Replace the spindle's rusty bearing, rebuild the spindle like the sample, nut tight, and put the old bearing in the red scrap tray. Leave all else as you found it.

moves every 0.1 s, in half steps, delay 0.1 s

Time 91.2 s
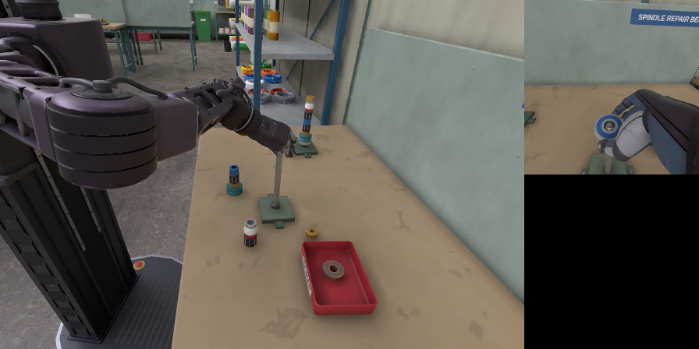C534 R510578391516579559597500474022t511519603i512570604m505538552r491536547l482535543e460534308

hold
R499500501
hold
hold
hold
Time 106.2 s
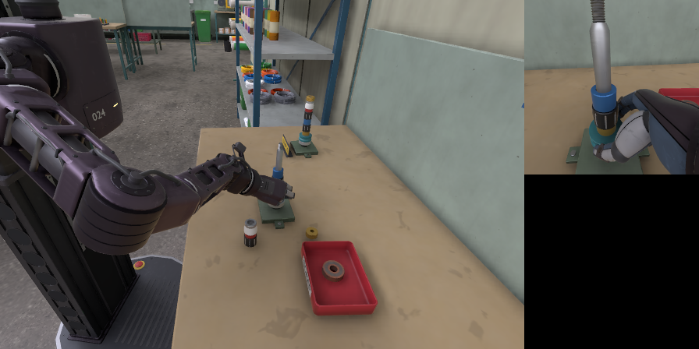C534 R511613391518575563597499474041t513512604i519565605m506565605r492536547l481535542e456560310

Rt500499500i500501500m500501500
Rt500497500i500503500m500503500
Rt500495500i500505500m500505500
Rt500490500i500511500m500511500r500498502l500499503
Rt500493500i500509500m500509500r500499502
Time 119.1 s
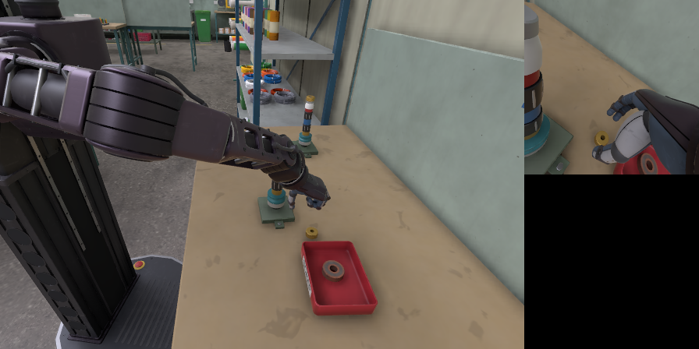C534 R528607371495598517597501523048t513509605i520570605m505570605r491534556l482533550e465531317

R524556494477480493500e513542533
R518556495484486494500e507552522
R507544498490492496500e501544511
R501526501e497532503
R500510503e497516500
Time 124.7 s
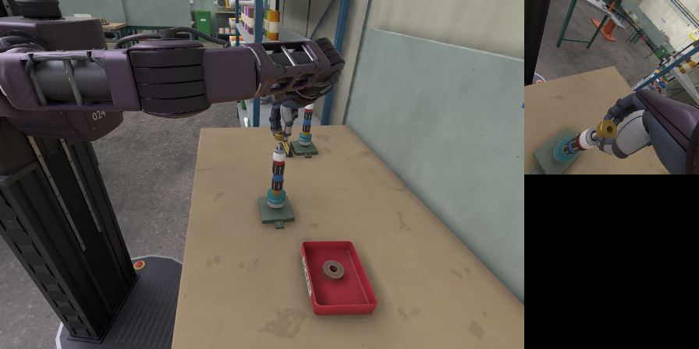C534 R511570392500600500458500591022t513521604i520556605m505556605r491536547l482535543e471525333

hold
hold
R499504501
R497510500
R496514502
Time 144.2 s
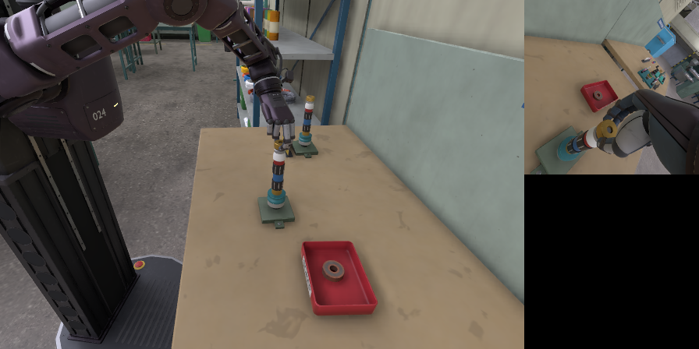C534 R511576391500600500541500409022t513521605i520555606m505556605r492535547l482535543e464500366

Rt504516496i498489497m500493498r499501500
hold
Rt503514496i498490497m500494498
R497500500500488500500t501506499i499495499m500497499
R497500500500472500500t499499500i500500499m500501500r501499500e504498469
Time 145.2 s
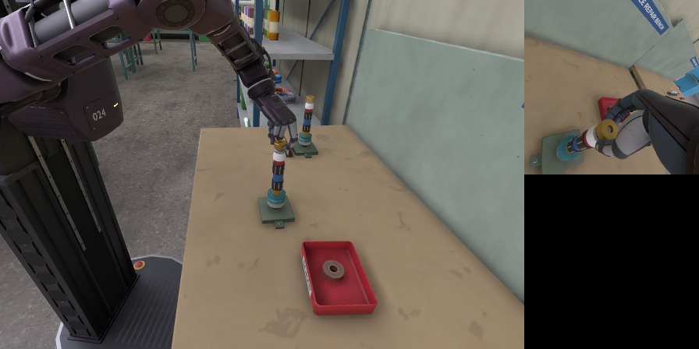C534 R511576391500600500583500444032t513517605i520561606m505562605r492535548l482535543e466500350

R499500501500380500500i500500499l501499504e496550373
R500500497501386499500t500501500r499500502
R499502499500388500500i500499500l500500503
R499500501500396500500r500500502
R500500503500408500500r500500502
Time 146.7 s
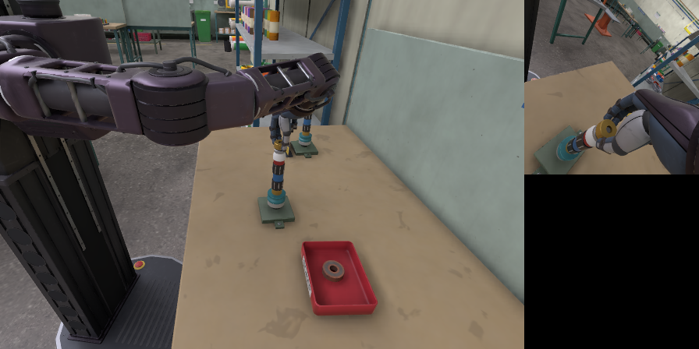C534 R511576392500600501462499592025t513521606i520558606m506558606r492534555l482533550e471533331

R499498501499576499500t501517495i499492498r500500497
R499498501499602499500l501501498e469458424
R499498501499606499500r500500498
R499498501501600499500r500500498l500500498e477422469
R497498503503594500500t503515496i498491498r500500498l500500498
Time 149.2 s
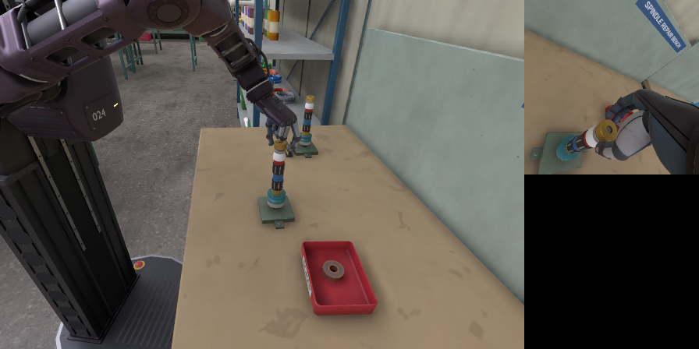C534 R511576391500600500593500464038t512514605i520565606m505565605r492534550l481534545e466500344

R501500499500384500500
R499500501500388500500r500501504l501499503
R499500501500396500500
R501500501500408500500l501499502
R503498503501416501500t500503500i500498500m500498500
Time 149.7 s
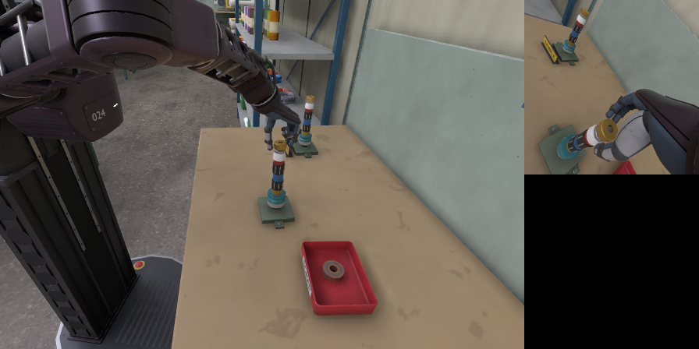C534 R511576391500600499582501558040t512513605i520565605m505565605r492534555l482533549e463508322

R502498504500414500500t500506500i500496500m500495500e511590475
R499500501500406500500e518608492
R499502499500398500500t500505499i500496500m500495500
R499500501500388500500t500505499i500496500m500495500
R497500506501394499500t500504500i500496500m500495500
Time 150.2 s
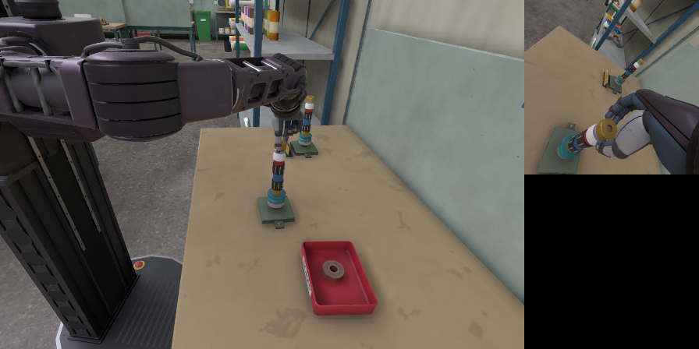C534 R511576391500600499517501599030t512518605i520561605m505560605r492534555l482533550e466528319

R496500504501418499500i500501500m500501500
R497500503500454500500t500502500i499500500m500499500e514496542
R499498501499496499500t500509498i499498500m500497499r500500498l500500499
R499498501497538497500t501514496i499493499m500493498l500500498
R499500501499580499500t501510497i500496499m500496498r500500497
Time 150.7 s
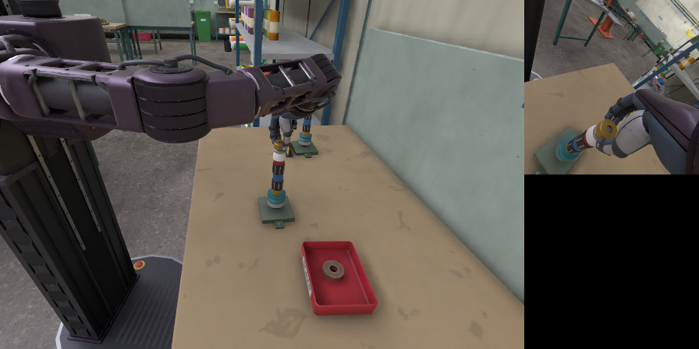C534 R511576391500600501462499593026t513520605i519559605m505558605r492534555l482533550e471532331

R497500500500604500500t501511497i500495499m500494498l501500498e472460429
R497498503500606500500t502512497r500500498l501500498
R497498503500600500500t502513497i499494499m499493498r500500498
R497498503501592499500t503514497i499493499m499492498r500500498l500500498
R497498503501586499500r499500498l500500498
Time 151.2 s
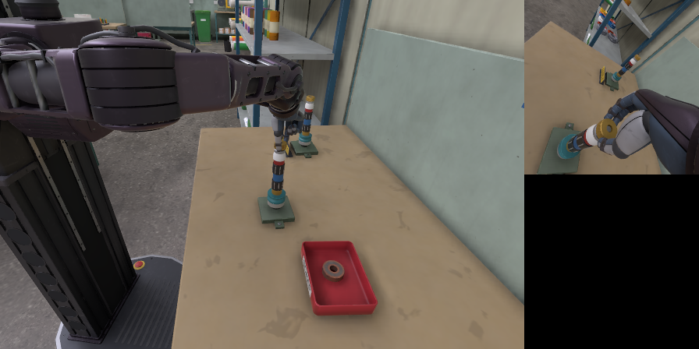C534 R511576391500600499540501592023t512521604i520557605m506556605r492534551l483533547e465521318

R497500503500584500500t503515496m500493498r499500498e501470517
R497500503501594501500r500500498l500500498
R497500503500608500500
R499500504500618500500
R499500504500620500500e522474592
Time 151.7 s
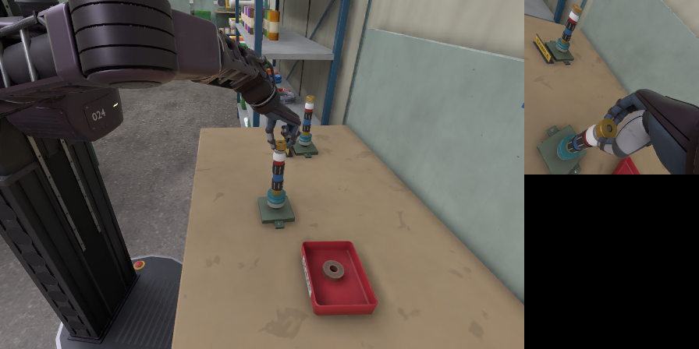C534 R511576391500600500593500536022t512522604i520557605m505556605r492534549l482533544e465512322

R499500504500620500500i499493498r499501499l500501499e511444620
R499500504497622500500e499432642
R500498503497622500500e496460633
R499500501497620500500e489478632
R499498501500598500500t504515496r500501499l500501500e483484611
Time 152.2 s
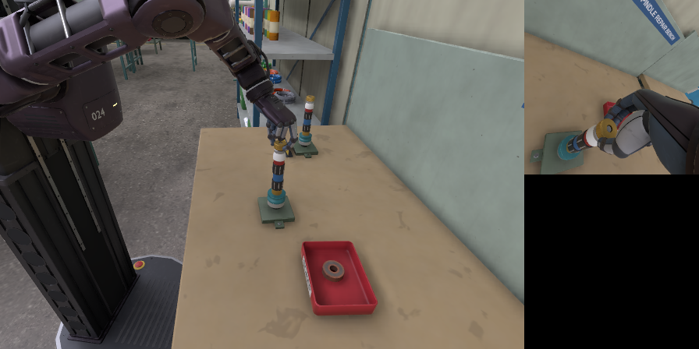C534 R511576391500600501579500438022t512522604i520557605m505556605r491535547l482534543e467502350

R500498503500568500500e483490584
R500498503500536500500
hold
R500498503499504501500
hold
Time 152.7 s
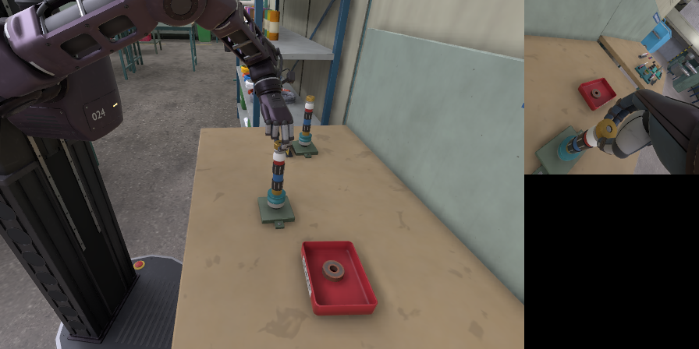C534 R511576391501600500538500408022t512521604i520557605m505556605r491536547l482535543e464500367

hold
R499500501500484500500t502509498i499496499m500496499
R499500501500464500500t500502500i500499500m500499500e507498463
R499500501500430503500t500498500i500502500m500502500e516508420
R501500501500400503500t499496500i500504500m500504500e513506396
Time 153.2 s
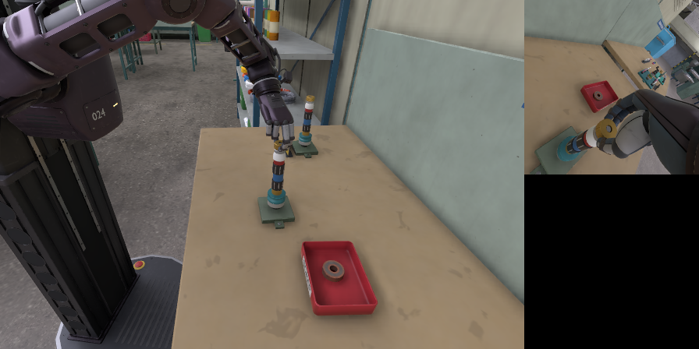C534 R511576391501600499548499412023t513521604i519557605m505556605r491536547l482535543e465499364

R501498501500384500500t499492500i500507500m500509500r500500501l500500501
R497498503500382500500t499492500m500509500r500498503l500500502e498512385
R496498504500380500500t500496500m500505500r500499505l501498504e500544368
R499500499500382500500r500499503l501497504
R500500497500386500500r500500502l501498504
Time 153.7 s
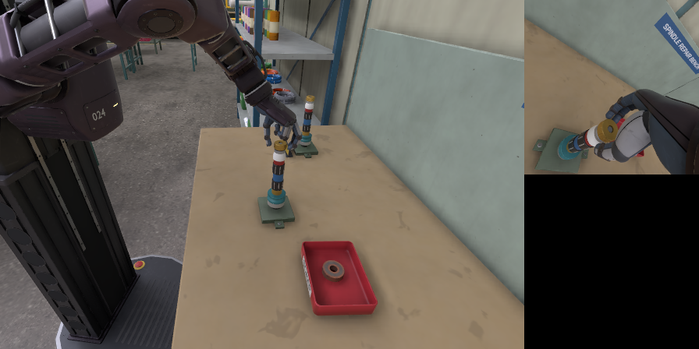C534 R511576392500600500599500488040t512513605i520564605m505566605r491534550l482535545e466503337

R499500501500388500500r500500502l500500503
R500498503500400500500
R501498501500410500500r500500502l500500501
R503498503500416500500t500505500i500495500m500495500r500500503l500500501
R501500501500412500500e513600477
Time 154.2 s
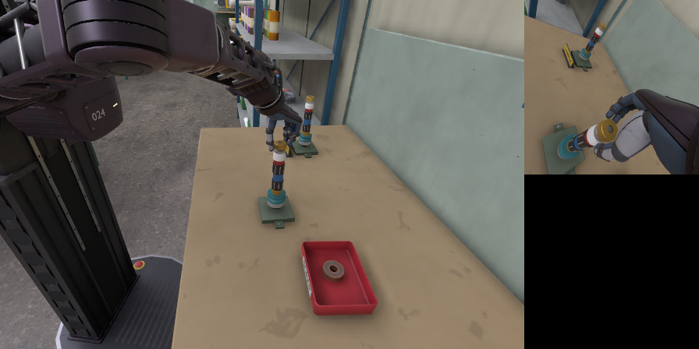C534 R511576391500600499570501572039t512513604i520565605m505565605r491534553l482533549e463510320

R500502500500406500500t500505500i500495500m500495500
R499502499500396500500t500505500i500495500m500495500
R497500503500386500500t500504500i500495500m500495500
R497500506500398500500t500504500i500499500m500495500e530530575
R496500504500424500500t500505500m500500499
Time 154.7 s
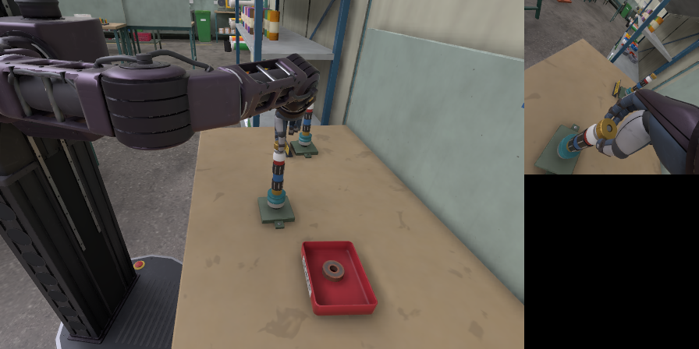C534 R511576391500600499493501600026t513520605i520559606m505558606r492534556l482533550e468531323

Rt500504499i500497499m500498499
R497498500500506500500t500510497i500494498m500496498r500500498l501500499
R499498501499548499500t501515496i499492498m500493498l501500498
R500498500499586499500t501511497i499495499m500495498r500500497e475470429
R499498501500604497500t501510498l501500498
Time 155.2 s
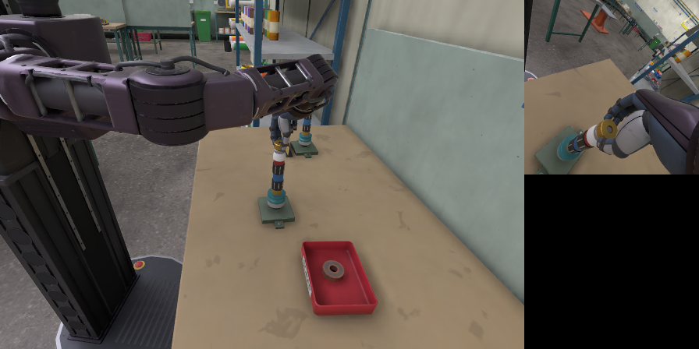C534 R511576391500600500473500596023t513521604i520556605m505557605r492534554l482533549e470532328

R499498501501604499500i499495499m500494498r500500498l500500498
R500498503501598499500t501512497i499493499m500493498r500500498
R499498501501590499500t501514496i499493498m500492497r500500498l500500498e484418499
R499500501500584500500r500500498
R499500501501584501500m500493498r500500498l500501498e498456523
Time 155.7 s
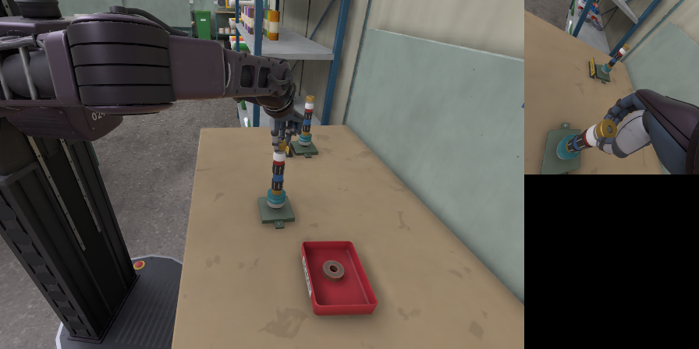C534 R511576391501600499555500584022t513521604i520556605m505557605r492534551l482533546e464517318

R499498501501594501500r500500498
R499498501501604499500t501513497r500501498l500501498
R499498501501612499500m499492497e519484566
R499498501501618499500
R499500501500620500500t502513496r500501499l500501499e514466610
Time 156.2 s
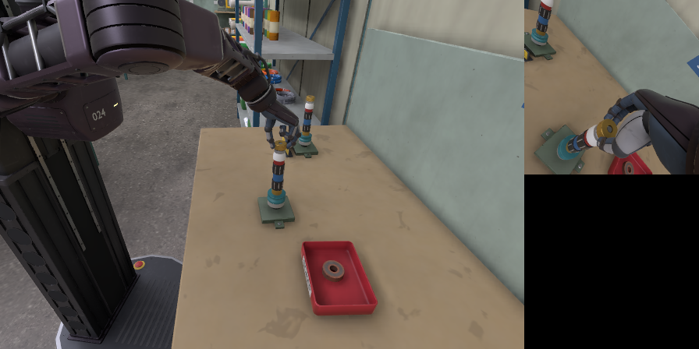C534 R511576391500600500599500516022t513522604i520556605m506557605r492534548l482534544e466509327

R499500501500620500500t501512497i499494499m500493498e500446632
R499498501499620499500t501511497m500494498e494460632
R497498500499618499500t500510498i499496500m500495499r500501499e488478627
R499498501500594500500t501511497i499495499m500494498e484486604
R499498501500564500500t501510498e483488579
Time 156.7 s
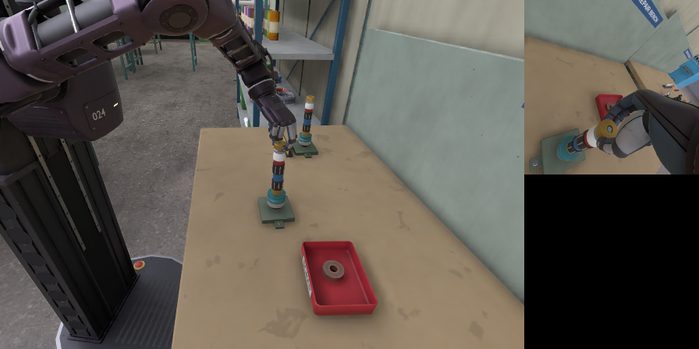C534 R511576391500600500564500423022t513521604i520556605m505556605r492536547l482535543e467501357

R497498500500522500500t501504499i500498499m500498499
R496498502500484500500t501499500i500501500m500501500r500499501e499496489
R497500500500444500500t501497500i500503500m500503500e511502437
R497500500500414500500t500495500i500505500m500505500e515510403
R500498500500396500500t499492500i500508500m500507500r500499502l500499503
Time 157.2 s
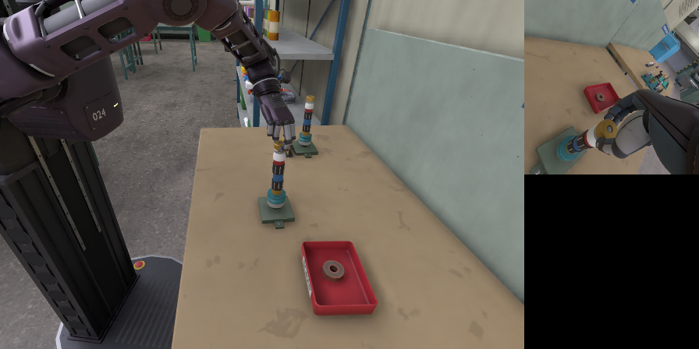C534 R511576392500600499555499416026t514520604i520558605m505558605r492535547l482535543e465500362

R499498501500392500500t499494500i500506500r500499505e499502397
R497498503501392501500t499497500l501498505e500520390
R496500502501392501500l500500503e499548378
R499500499500392500500r500500502
R499502499500392500500r500500502l500500501
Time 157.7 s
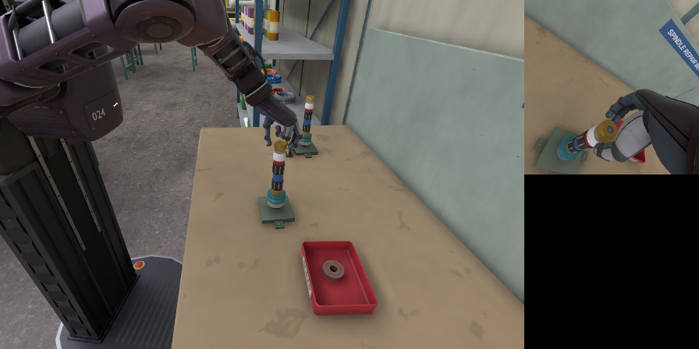C534 R511576392500600500600500494039t513513604i520565605m505565605r492534552l482533547e466504335

R499500501500398500500r500500503l501499502
R499500501501408501500
R500498503501416501500t500505500i500495500m500495500
R502498504501420499500l500500501
R500500503501420499500t500505500i500495500m500495500e510586477
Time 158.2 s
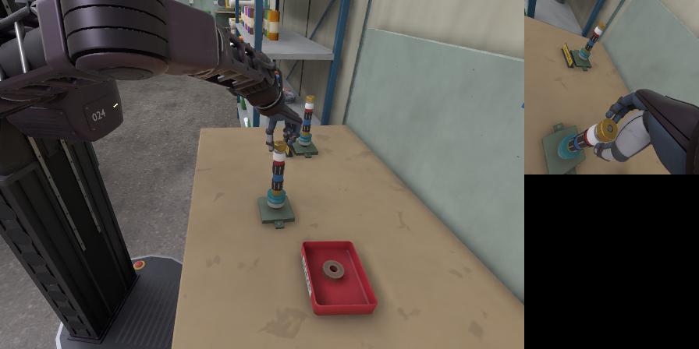C534 R511576391500600499571501571038t513514605i520564605m505564605r492534555l482533550e463511320

R499500501500412500500t500504500i500495500m500495500e517602493
R499502499497402500500t500504500i500495500m500495500
R497500503500408500500t500504500i500495500m500495500
R496500504501430499500t500504500i500499500m500500499
Rt500504499i500498499m500499499
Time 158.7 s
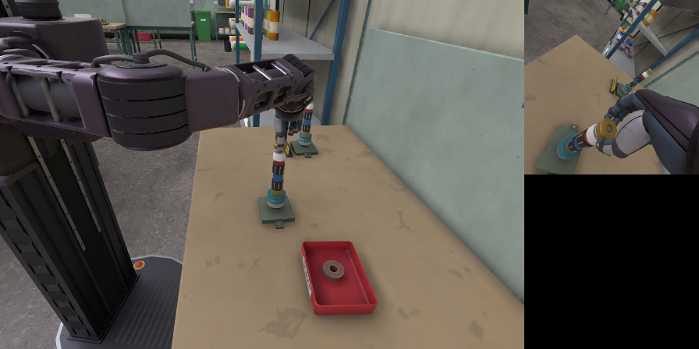C534 R511576391500600500503500600025t513520605i520557606m505557606r492534556l482533550e467530321

R497498500499504499500t500510498i499495499m500496499r500500498l500500498
R499500501499544499500t501515496i499492498m500493498
R499500501499578499500m500492498r500500497e479458457
R499498501500596500500t502516496i499491498m500492498l501500498
R499498501500596500500t502515496r500500498
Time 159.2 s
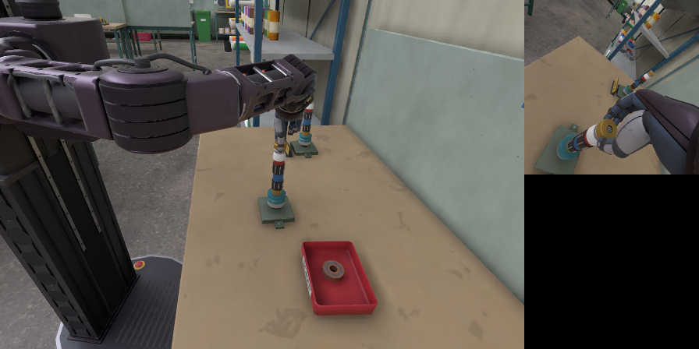C534 R511576391500600499516501599022t512521604i520556605m505556605r492534554l482533548e466529319

R499500501501590499500m500492497r500500498l501500498
R497500503501590499500r500500498l500500498e498464509
R497500503501594501500
R499500501501598501500t503515496r499500498l500500498
R499500501500604500500e519480557
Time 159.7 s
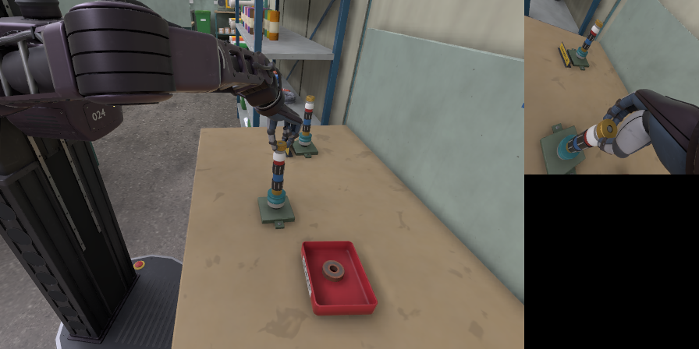C534 R511576391500600500582500557022t512522604i521556606m505556605r492534551l482533546e464517319

R497500503500610500500t503515496r500500498l500501498e520464580
R497500503500610500500e515446603
R497500503500608500500e504432622
R497500503499610499500t503515496r500501499l500501499e494434635
R500498503499612499500e495468622
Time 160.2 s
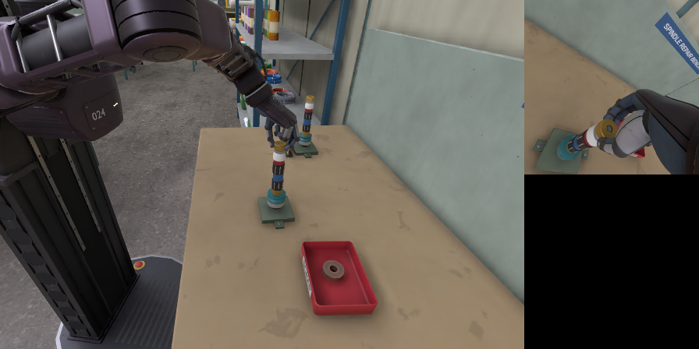C534 R511577391500600501595500469022t512522604i521556606m505556605r492534548l482534543e468506339

R499498501500610500500e489482617
R499500501500590500500t508515496r499501499e486490600
R499498501500564500500t511516496e484492577
R499498501500536500500
hold
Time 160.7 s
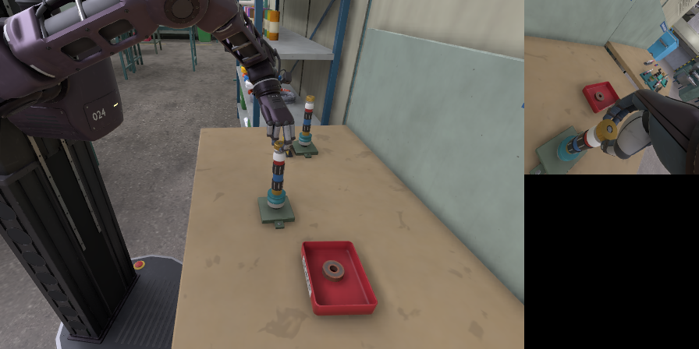C534 R511577391501600500543499410022t509521604i521555606m506557605r491535547l482535543e465500365

hold
Rt507514496i498494498m499491497r500501500
Rt503506499i499497499m499496499
Rt500499500i500501500m500501500r500499500
Rt500497500i500503500m500503500r500499500
Rt500496500i500504500m501504500
Rt500492500i499510500m500508500r500500501l500499502
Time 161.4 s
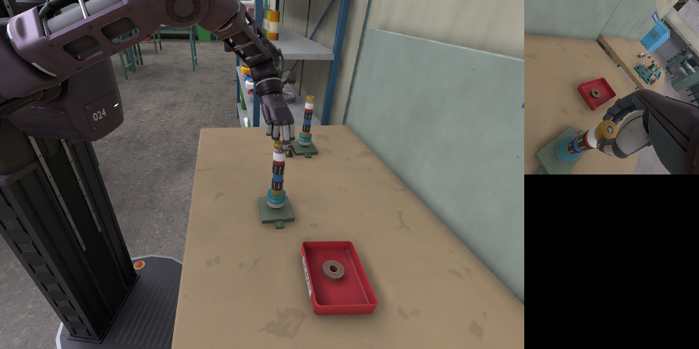C534 R511576391501600500537499407026t512520605i521557606m506559606r491535547l482535543e464501367

Rt500494500i499510500m500505500r500499505l500498505
Rt500496500i499506500r500499504l500499504
Rt501499500i499501500
Rr500500502l501500501
Rl501500501
R499500501500492500500t500501500
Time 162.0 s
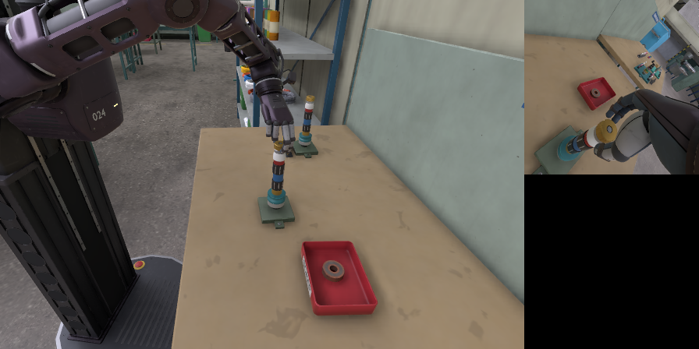C534 R511576391500600500537500407040t513513605i520566606m506565606r491534552l482533547e465501367

R499500501500480500500r500500502l500500501
R499498501500458500500l500500501e508498456
R496498502500436500500r500500502l500500501e516510423
R497498500500422500500r500500502l500500501e515512411
R499500501500418500500t500503500i500497500m500497500l500500501
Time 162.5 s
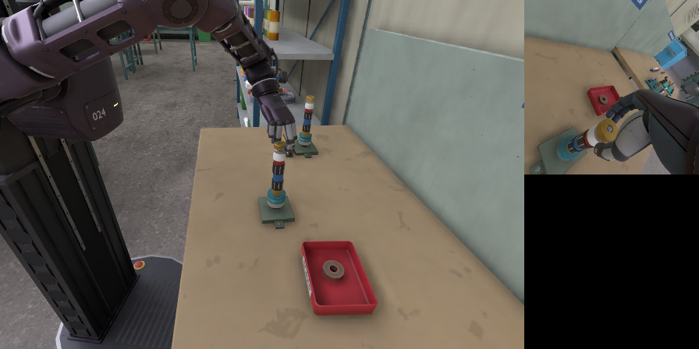C534 R511576392500600500561500420039t513514605i520565606m506565606r492534554l482533549e466501359

R499500501500418500500t500505500i500494500m500494500e492486437
R497500503500418500500t500505500e493498427
R497498503500418500500t500505500i500494500m500494500e502530408
R499498501500418500500t500504500i500494500m500494500
R500500500500432500500t500504500i500494500m500499500
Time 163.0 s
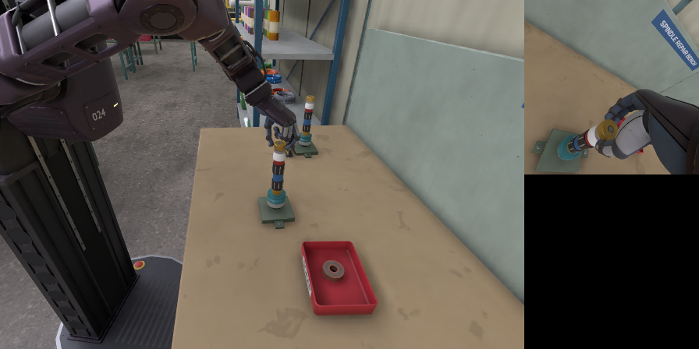C534 R511576392500600499598500481028t513518605i520559606m506560606r492534556l482533550e466502339

R499500501500454500500t500502500i500493500
R497500503500486500500t499508498i500495498m499495498r500500499
R497500503500514500500t500520494i499490496m499488495r500500498l501500499
R497500503500532500500t502530488i498485494m499484493l501500498
R499498501500542500500t502531487i497484494m499484493r500500497
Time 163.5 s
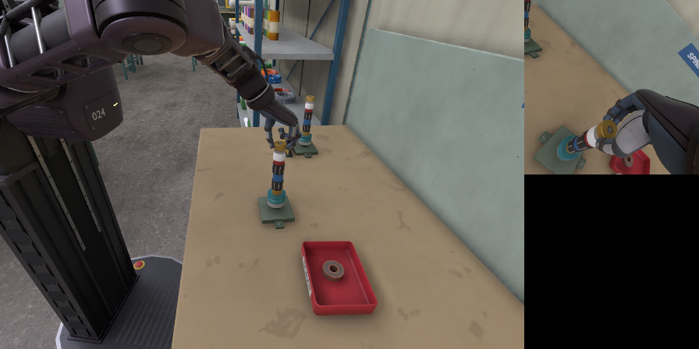C534 R511577392500600500599500510023t513521605i520556606m505557605r492534555l482533549e466505331

R499498501501544499500t503530488l500500498
R500498500500544500500r500500498l500500498e504490541
R500498497500544500500t507529488m500483493r500500498
R498498496500546500500r500500498l501500498e502490542
R498498496500546500500e500484545
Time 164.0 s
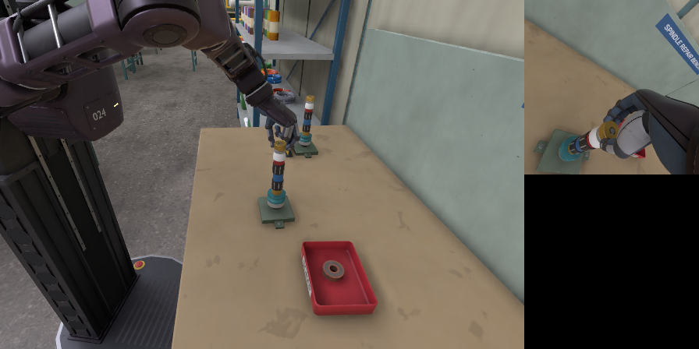C534 R511577393500600500597500475020t508522604i519553605m504557605r492534552l482533546e467504340

R497498495499546499500t511529488i498488496r500500498l500501498e497480551
R497498495499546499500e494482551
R497498495500546500500
R495496493500544500500t513529487m499481492r500501498l500501499
R495498493500542500500
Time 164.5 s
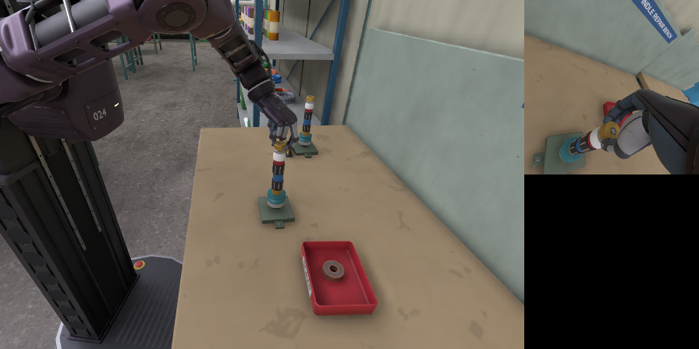C534 R512577393501600500581499441019t507523604i519551605m506558606r492534549l482534544e467501351

R495498493499530501500t515529488l500501499
R494498492499516501500
Rt517530487m497480491r500501499
hold
Rt518530487
